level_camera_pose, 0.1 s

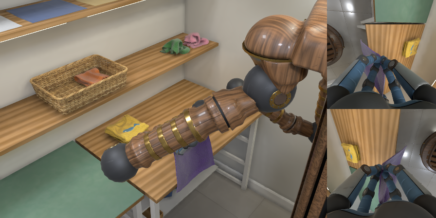R 189 906 1230, -34 88 33, -4 33 -94, 2, tips 0 -10 180, 10 4 179, 0 12 181, -11 -2 183. L 31 907 1065, -34 89 32, -94 -33 -8, 0, tips 0 6 181, 11 -4 178, 2 -13 183, -11 -3 181. Base. Camera 1196, -2 55 83, 100 3 0
R547726558466588533496533406002t500500500i500500500m500500500r500500500 L508727516466589532406467492000t500500500i500500500m500500500r500500500 B500500500

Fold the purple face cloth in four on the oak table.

R547730558467589532496533406000t500535475i456496463m501451458r550502455 L508730516467589531406468493000t500463473i459504466m498554455r548502457
